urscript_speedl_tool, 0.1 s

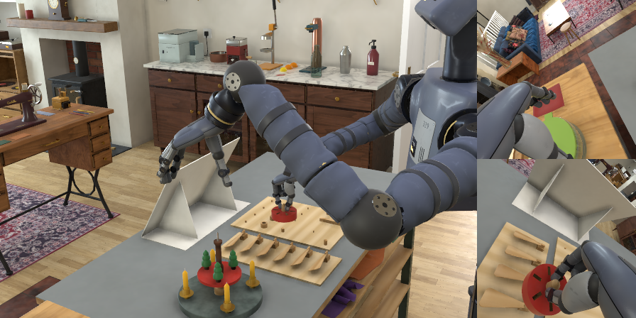R 118 757 1619, 0 100 1, -73 -1 69, 3, tips 15 35 124, 16 59 125, 7 45 63, -10 43 56, -22 42 51. L -89 409 1012, 0 100 0, 94 0 -35, 96, tips 15 12 123, 21 -106 124, 4 -106 125, -13 -107 122, -28 -104 102. Base. Camera 930, -1 35 94, 100 3 0

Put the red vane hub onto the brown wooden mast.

speedl(in_tool([0.217, 0.025, -0.102, 0.06, 0.02, -1.13]), a=5) # right
rq_move(255) # right
set_thumb([0.000, 0.000, 0.000]) # right
set_index([0.000, 0.000, 0.000]) # right
set_middle([0.000, 0.000, 0.000]) # right
set_ring([0.000, 0.000, 0.000]) # right
set_little([0.000, 0.000, 0.000]) # right
speedl(in_tool([0.000, 0.000, 0.000, 0.00, 0.00, 0.00]), a=5) # left
rq_move(0) # left
set_thumb([0.000, 0.000, 0.000]) # left
set_index([0.000, 0.000, 0.000]) # left
set_middle([0.000, 0.000, 0.000]) # left
set_ring([0.000, 0.000, 0.000]) # left
set_little([0.000, 0.000, 0.000]) # left
set_base([0.000, 0.000, 0.00])
